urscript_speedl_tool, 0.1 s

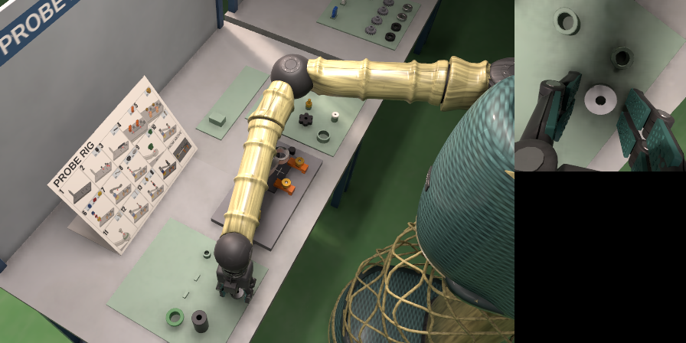R -43 1255 467, 1 100 -1, 97 -1 -24, 54. Base. Camera 1281, 1 83 56, 100 -1 0

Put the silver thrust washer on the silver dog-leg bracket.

speedl(in_tool([0.000, -0.003, 0.022, 0.00, 0.00, 0.00]), a=5)
rq_move(132)
set_base([0.000, 0.000, 0.00])
